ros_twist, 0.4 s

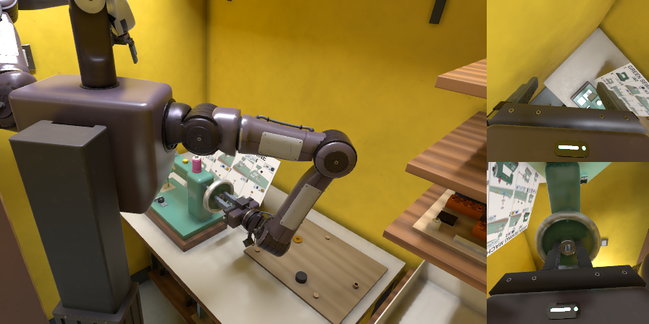R 259 -244 205, 65 76 2, -76 65 0, 28. L 601 213 554, 39 -1 -92, -1 -100 0, 110. Base. Camera -601 -372 822, 87 7 -48, 11 -99 6

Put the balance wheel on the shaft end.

right_twist: {linear: {x: 0.007, y: 0.007, z: 0.002}, angular: {x: 0.00, y: 0.00, z: 0.00}}
right_gripper: {position: 0.000}
left_twist: {linear: {x: 0.000, y: 0.000, z: 0.000}, angular: {x: 0.00, y: 0.00, z: 0.00}}
left_gripper: {position: 0.110}
cmd_vel: {linear: {x: 0.000, y: 0.000}, angular: {z: 0.000}}
